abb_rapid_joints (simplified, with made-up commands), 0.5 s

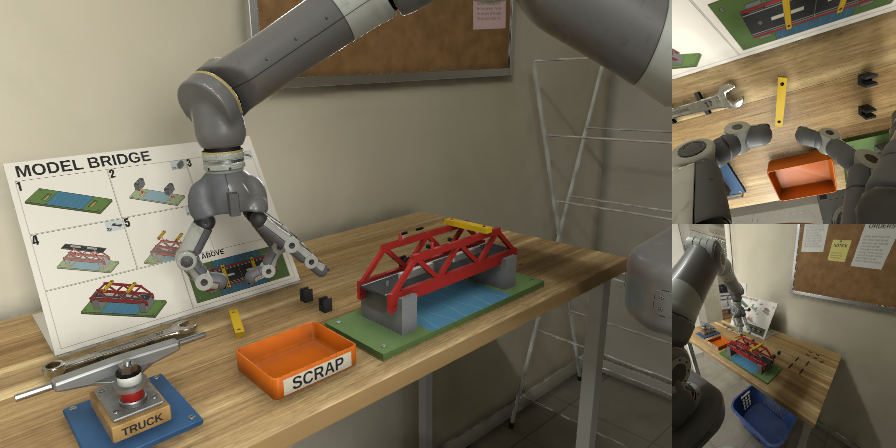R joints -32 49 4 69 -24 73 127, 624 382 73, -1 0 -100, -37 -93 1, 26, tips 0 -26 158, 30 125 157, 0 23 160, -30 125 157. Torso joints 793. Camera -58 759 370, 73 -63 -27, -66 -75 -4
MoveAbsJ [-31.6,49.1,4.2,69.3,-23.8,73.3,127.2], v10, fine, tool0;
g_MoveTo 25.7;
Set_thumb [0.0,-25.9,157.7];
Set_index [30.3,124.6,156.7];
Set_middle [0.0,23.1,159.7];
Set_ring [-30.3,125.1,156.6];
Set_torso [793.1];

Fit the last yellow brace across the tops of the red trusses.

MoveAbsJ [-31.8,51.2,4.0,70.8,-22.3,68.0,129.4], v80, fine, tool0;
g_MoveTo 25.9;
Set_thumb [0.0,-25.6,157.5];
Set_index [30.3,124.1,157.2];
Set_middle [0.0,23.5,159.3];
Set_ring [-30.3,124.9,156.2];
